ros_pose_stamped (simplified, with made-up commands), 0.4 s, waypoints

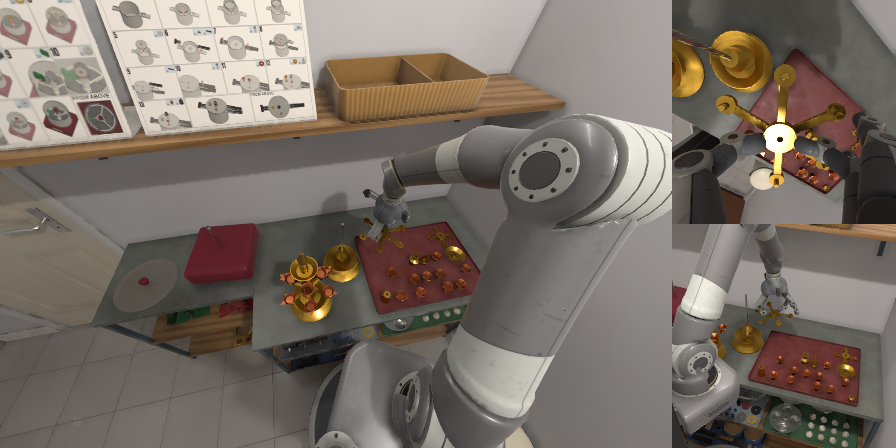R 551 165 256, 8 -1 -100, 90 -43 8, 33, tips 0 -34 159, 30 98 176, 0 22 160, -30 95 176. Base. Head 18 50. Camera 13 180 908, 61 19 -77, 30 -95 0
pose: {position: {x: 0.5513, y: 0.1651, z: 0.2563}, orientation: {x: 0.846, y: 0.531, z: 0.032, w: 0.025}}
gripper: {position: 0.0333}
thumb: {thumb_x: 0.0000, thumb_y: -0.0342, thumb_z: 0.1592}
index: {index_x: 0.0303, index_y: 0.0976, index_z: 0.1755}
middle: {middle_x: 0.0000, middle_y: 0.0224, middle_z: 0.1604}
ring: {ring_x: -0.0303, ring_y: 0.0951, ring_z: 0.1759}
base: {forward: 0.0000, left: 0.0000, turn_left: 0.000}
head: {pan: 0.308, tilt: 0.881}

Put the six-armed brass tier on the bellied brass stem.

pose: {position: {x: 0.5083, y: 0.2331, z: 0.3478}, orientation: {x: 0.750, y: 0.660, z: 0.023, w: 0.026}}
gripper: {position: 0.0188}
thumb: {thumb_x: 0.0000, thumb_y: -0.0195, thumb_z: 0.1520}
index: {index_x: 0.0303, index_y: 0.0973, index_z: 0.1757}
middle: {middle_x: 0.0000, middle_y: 0.0002, middle_z: 0.1475}
ring: {ring_x: -0.0303, ring_y: 0.0950, ring_z: 0.1760}
base: {forward: -0.0002, left: 0.0000, turn_left: 0.000}
